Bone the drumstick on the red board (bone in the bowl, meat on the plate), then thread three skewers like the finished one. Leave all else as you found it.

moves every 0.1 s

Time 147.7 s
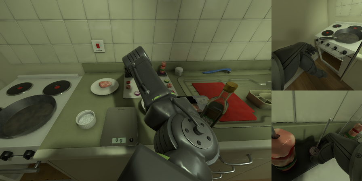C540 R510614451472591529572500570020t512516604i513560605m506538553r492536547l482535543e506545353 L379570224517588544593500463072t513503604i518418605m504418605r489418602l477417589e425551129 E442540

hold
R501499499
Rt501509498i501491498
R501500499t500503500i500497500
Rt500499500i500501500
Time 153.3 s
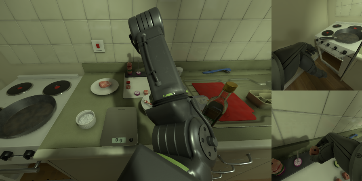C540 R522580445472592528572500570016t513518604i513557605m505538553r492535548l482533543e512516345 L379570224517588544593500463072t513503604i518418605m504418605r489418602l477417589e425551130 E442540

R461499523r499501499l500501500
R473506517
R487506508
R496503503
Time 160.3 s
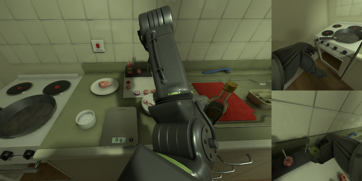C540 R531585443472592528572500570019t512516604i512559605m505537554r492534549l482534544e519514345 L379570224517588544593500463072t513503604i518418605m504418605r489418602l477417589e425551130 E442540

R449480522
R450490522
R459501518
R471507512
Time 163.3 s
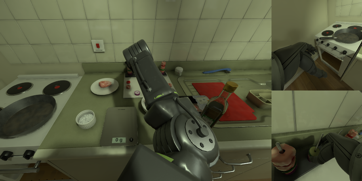C540 R510606451472591529572500570022t513514604i513561605m505537553r492535548l482535543e507539352 L379570224517588544593500463072t513503604i518418605m504418605r489418602l477417589e425551129 E442540

R515493478t500498500i500502500
R516493463t500492500i500509500m500499504r500499502l500500501
R510495450t500493500i500509500m500499506r500499505l501498503
R495499443m500499507l500498504
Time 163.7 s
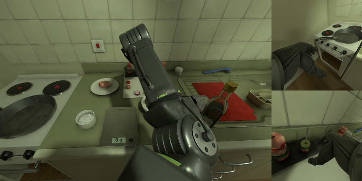C540 R514604439471591529571500570032t513508605i513570605m505536557r492534551l482534545e505526348 L379570224517588544593500463072t513503604i518418605m504418605r489418602l477417589e425551129 E442540

R480502443i500503500m500500505l500499502
R468503445m500500504r500500502l500500501
R462504447r500500502l501500501
R460504447
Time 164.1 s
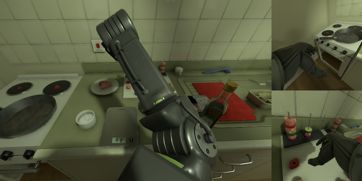C540 R504605420471591529572500570034t513507604i513571606m505536562r492534554l482533547e492517337 L379570224517588544593500463072t513503604i518418605m504418605r489418602l477417589e425551129 E442540

R461505449r500500502l500500501
R468508458l500500501
R477510469l500500501
R487509483l500500501
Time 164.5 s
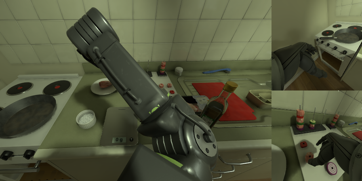C540 R493608407472591529572500570034t513507604i513571606m505536562r492534555l482533549e479516326 L379570224517588544593500463072t513503604i518418605m504418605r489418602l477417589e426551130 E442540

R495505493l500500502
hold
hold
hold
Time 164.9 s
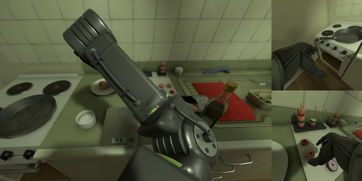C540 R492609405472591529572500570034t513507604i513571606m505536562r492534555l482533550e478517324 L379570224517588544593500463072t513503604i518418605m504418605r489418602l477417589e425551129 E442540

R499507501t500503500i500498500
R497515503t500505500i500496500
R497520504i500496500
R497518504t500505500i500495500
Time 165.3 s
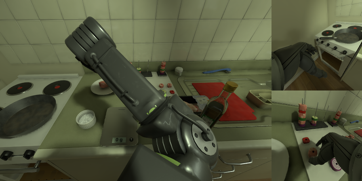C540 R491614406472592529572500570028t513511604i513568606m505536562r492534555l482533550e477520326 L379570224517588544593500463072t513503604i518418605m504418605r489418602l477417589e425551130 E442540

R499513502t500504500i500495500
Rt500504500i500495500
R501502500t500504500i500495500
Rt500504500i500494500
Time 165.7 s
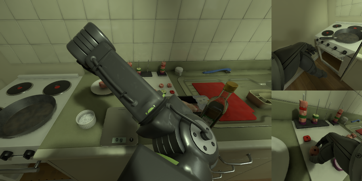C540 R491616407472591529572500570021t513515605i513561606m505536562r492534555l482533550e476523327 L379570224517588544593500463072t513503604i518418605m504418605r489418602l477417589e425551130 E442540

Rt500504500i500494500
Rt500504500i500494500
Rt500501500i500498500
Rt500506499i500494498m500500499r500500499l500500499
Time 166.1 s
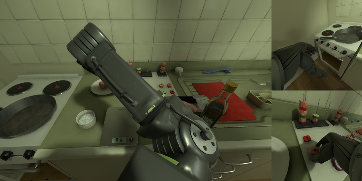C540 R491616407472591529572500570018t513517605i513558606m505536562r492534555l482533550e476523327 L379570224517588544593500463072t513503604i518418605m504418605r489418602l477417589e425551130 E442540

Rt500510498i501490497m500500498r500500497l501500498
R501498500t501513497i502488496m500500497
R502484501i502489497m500500497l501500498
R503468505t501513497i502488497m500500497r500500498l500500498
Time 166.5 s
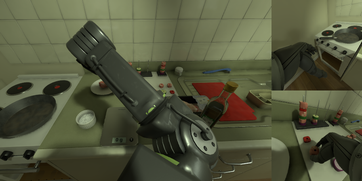C540 R491615407472591529572500570015t513518604i513557605m505536559r492534553l483533548e476522327 L379570224517588544593500463072t513503604i518418605m504418605r489418602l477417589e426551129 E442540

R507455514i501488497m500500497r500500498
R512451524r500500498l500500498
R517454535m500500497r500500498
R520458542e527490517
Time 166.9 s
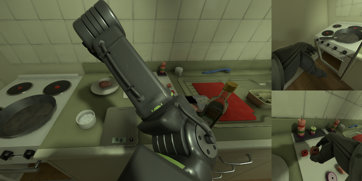C540 R495597416472592529572500570015t513519604i512557605m505536555r492534550l482533546e483513327 L379570224517588544593500463072t513503604i518418605m504418605r489418602l477417589e425551130 E442540

R522461546m500500498r500500498l500501498e527496520
R521462547e528501522
R521463547m500501499r500501498
R522464548
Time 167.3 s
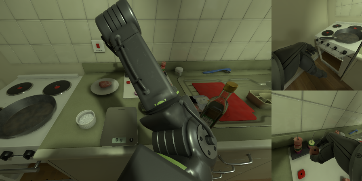C540 R502584432472592528572501570015t513519604i512557605m505537554r492534548l482534544e494512334 L379570224517588544593500463072t513503604i518418605m504418605r489418602l477417589e425551129 E442540

R523474551
R524486551m500501499r499501499l500501499
R521499543
R515506531
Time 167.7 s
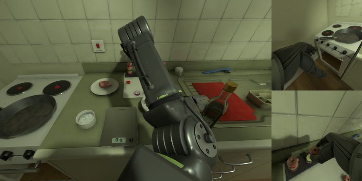C540 R509580449472592528572501570016t513519604i512557605m505538553r491535547l482535543e505521345 L379570224517588544593500463072t513503604i518418605m504418605r489418602l477417589e425551129 E442540

R508507516
R503503506
hold
hold
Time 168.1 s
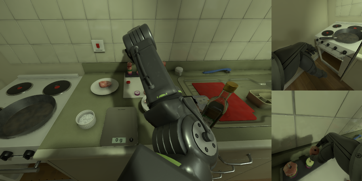C540 R510581452472592529572500570016t513519604i512557605m505538553r491535547l482535543e508526349 L379570224517588544593500463072t513503604i518418605m504418605r489418602l477417589e425551129 E442540

hold
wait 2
R501500498
R501501497
R501504497t500511498r500501500
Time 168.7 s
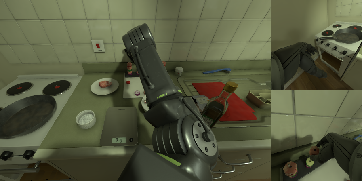C540 R510582452472591529572500570016t513519604i512557605m505538553r491535547l482535543e507526348 L379570224517588544593500463072t513503604i518418605m504418605r489418602l477417589e425551129 E442540

R500508498
R500517498
R501525499
R501534499
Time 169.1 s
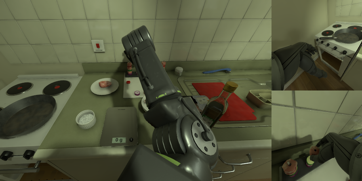C540 R510587452472591529572500570016t513518604i512557605m505538553r491536547l482535543e507528349 L379570224517588544593500463072t513503604i518418605m504418605r489418602l477417589e425551129 E442540

R501539499
R501537498
R502530498
R501517498
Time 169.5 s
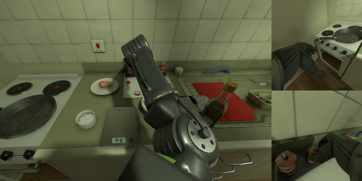C540 R510599451472591529572500570016t512518604i512556605m505538553r491536547l482535543e506535351 L379570224517588544593500463072t513503604i518418605m504418605r489418602l477417589e425551129 E442540

R501507499
hold
hold
hold
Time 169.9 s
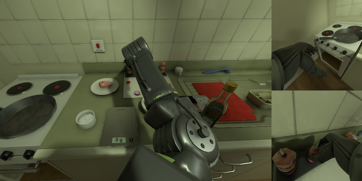C540 R510602452471591529572500570016t513519604i512557605m505538553r491536547l482535543e506536351 L379570224517588544593500463072t513503604i518418605m504418605r489418602l477417589e425551129 E442540

R501500499t500509498i502491498
R501501499t500503500i501497500
R500500499t500499500i500501500
R502499497t500499500i499501500
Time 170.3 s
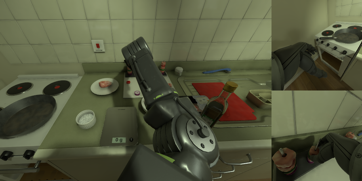C540 R510602452471591529572500570018t513517605i513558605m505538553r491536547l482535543e506536351 L379570224517588544593500463072t513503604i518418605m504418605r489418602l477417589e425551130 E442540

R509496489t500498500i500502500
R516494478t500498500i500502500
R515494462t500494500i500506500m500500501r500499501l500500501
R507497449t500491500i500511500m500499505r500499504l500499503
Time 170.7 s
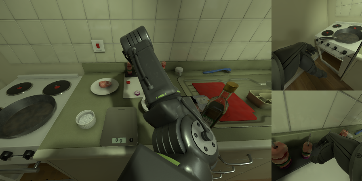C540 R514601443471591529571500570024t513513605i512563606m505538553r491535548l482535544e505528348 L379570224517588544593500463072t513503604i518418605m504418605r489418602l477417589e425551129 E442540

R486504448t500493500r500499503l500499502
R466510454m500500505r500499506l501498504
R451516462m500500505l500500503
R446518468
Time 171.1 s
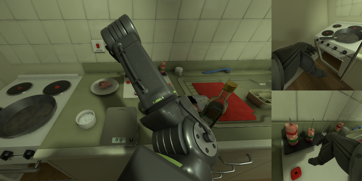C540 R503604428471591529572500570033t513508605i513570605m505537560r491534554l482533548e494520340 L379570224517588544593500463072t513503604i518418605m504418605r489418602l477417589e425551130 E442540

R454519474m500499503r500500502l500500501
R467518481l501500501
R483512489m500500501
R493506495
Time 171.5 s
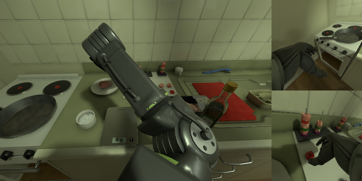C540 R492609422472591529572500570033t513508605i513570605m505536562r491534555l482534549e482524334 L379570224517588544593500463072t513503604i518418605m504418605r489418602l477417589e426551130 E442540

Rl500499501
hold
hold
R499507502t500503500i500498500
R498514504t500505500i500495500
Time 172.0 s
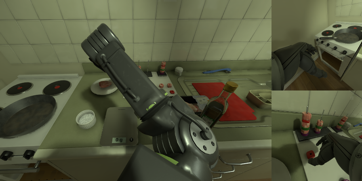C540 R491610422472591529572500570033t513508605i513570605m505537562r492534555l482533550e481525334 L379570224517588544593500463072t513503604i518418605m504418605r489418602l477417589e425551130 E442540

R497519504
R498518503t500504500i500495500
R499513502t500504500i500495500
Rt500504500i500495500
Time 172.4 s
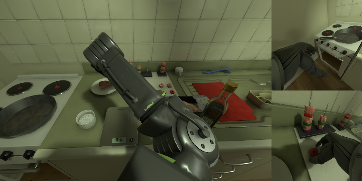C540 R490617423472592529572500570024t513513605i513564606m505537562r492534555l482533550e480531335 L379570224517588544593500463072t513503604i518418605m504418605r489418602l477417589e426551129 E442540

R501502500t500504500i500494500
Rt500504500i500494500
Rt500505500i500494500
Rt500504499i500496499
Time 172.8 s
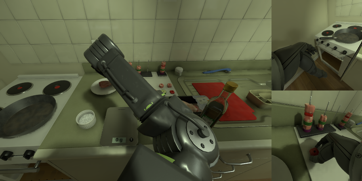C540 R490617423472591529572500570019t513516605i513559606m505537562r492534555l482533550e480531336 L379570224517588544593500463072t513503604i518418605m504418605r489418602l477417589e425551130 E442540

Rt500508498i501492498m500500498r500500498l501500499
Rt501513497i502488496m500500497l501500498
Rr500500497
R501497500t501513498i501488497m500500497l501500498
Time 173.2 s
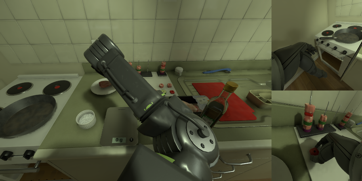C540 R490617423472591529572500570017t513518604i513558605m506537560r492534554l482533548e480531336 L379570224517588544593500463072t513503604i518418605m504418605r489418602l477417589e426551129 E442540

R502484501m500500497r500500498l501500498
R504468503r500500498
R508453509t501508498i501492498m500500497r500500498l500500498
R513446517t501505499i501495499r500500498
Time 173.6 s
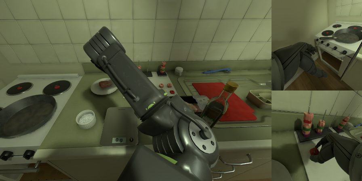C540 R491611424472591529571500570016t513518604i512558605m506537557r492534551l483533546e483525335 L379570224517588544593500463072t513503604i518418605m504418605r489418602l477417589e426551129 E442540

R519445524r500501498l500501499
R523447530r500501499e526483509
R525449533l500501500
R525452535
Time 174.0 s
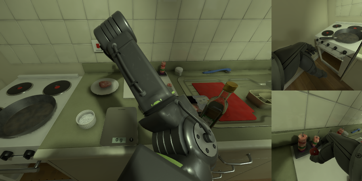C540 R497592433472592529572500570017t513518604i512558605m506537555r492534550l482534545e492518337 L379570224517588544593500463072t513503604i518418605m504418605r489418602l477417589e425551130 E442540

R528464539
R531478542t500507499i501493499m500500501r500501500
R529494537t500508499i501492499m500501500r500501499
R522504527t500509498i501490498m500501499l500501499
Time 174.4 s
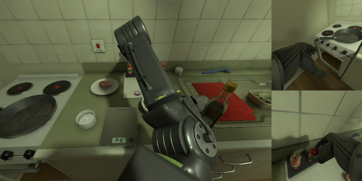C540 R507581448472592528572501570017t512518604i513558605m506537556r492535549l482534545e504522346 L379570224517588544593500463072t513503604i518418605m504418605r489418602l477417589e425551129 E442540

R512506514t501510498i501489497m500501498r500501498
R505503505t501509499i501490498m500500498l500501498
Rt501505499i501495499m500500499l500500499
Rm500499501r500500501l500499500
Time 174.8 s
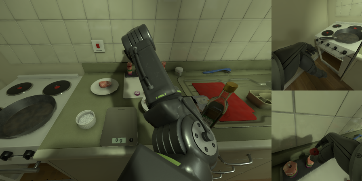C540 R510582452472592528572501570017t512518604i512558605m506538553r492536548l482535543e507527348 L379570224517588544593500463072t513503604i518418605m504418605r489418602l477417589e425551129 E442540

Rl500499501
Rm500500502
hold
R500500499
hold
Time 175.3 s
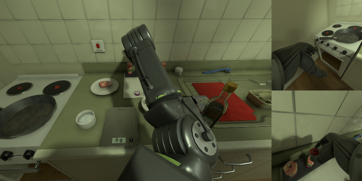C540 R510583452472591529572500570018t512517604i513558605m506537555r492536549l482534544e507527348 L379570224517588544593500463072t513503604i518418605m504418605r489418602l477417589e425551129 E442540

R500500499
Rr500499501l501500501
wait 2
R501500498
hold
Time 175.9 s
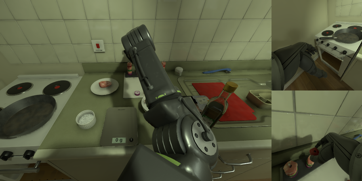C540 R510583452472591529572500570018t512517604i513558605m506537556r492535550l482534545e507527348 L379570224517588544593500463072t513503604i518418605m504418605r489418602l477417589e425551129 E442540

R500503498
R500508498
R501519498
R501528499
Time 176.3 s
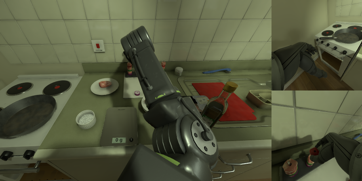C540 R510587452472591529572500570018t513518604i513559605m506538556r492535550l482534545e506528349 L379570224517588544593500463072t513503604i518418605m504418605r489418602l477417589e425551129 E442540

R501533499
R501531499
R501521499
hold
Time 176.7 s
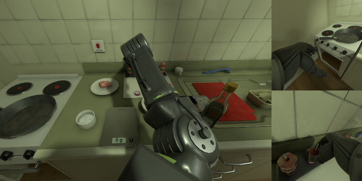C540 R510597451472592529572500570018t513518604i513559605m506538556r492535550l482534545e505533350 L379570224517588544593500463072t513503604i518418605m504418605r489418602l477417589e425551129 E442540

R501502498
hold
hold
R500500499t501504500i500495499
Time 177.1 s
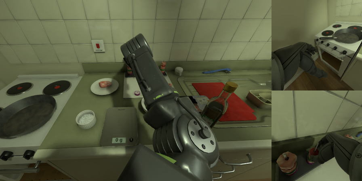C540 R510597451472591529572500570018t513518604i513559605m506538556r492535550l482534545e505534350 L379570224517588544593500463072t513503604i518418605m504418605r489418602l477417589e425551129 E442540

Rt500501500i500498500
Rt500499500i500501500
R502498497t500499500i500501500
R509496490t500498500i500502500
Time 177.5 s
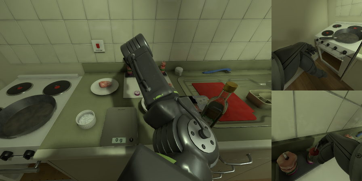C540 R510597451472591529572500570020t513516604i512560606m506538556r492535550l482534545e505534350 L379570224517588544593500463072t513503604i518418605m504418605r489418602l477417589e425551129 E442540

R516494480t500497500i500502500
R518493466t500494500i500507500m500500501r500500501l500500501
R518496454t500491500i500511500m500499504r500500502l500499502
R524502450t500493500l500499503
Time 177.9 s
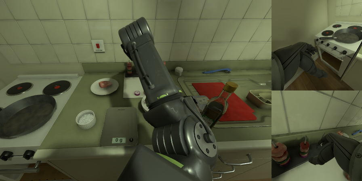C540 R516596440471591529572500570031t513509604i512569606m506537558r492535551l482533546e505522346 L379570224517588544593500463072t513503604i518418605m504418605r489418602l477417589e425551129 E442540

R532508451t500496500m500500504l500499503
R541512457m500500503r500500502l500500503
R547515461
R550516463
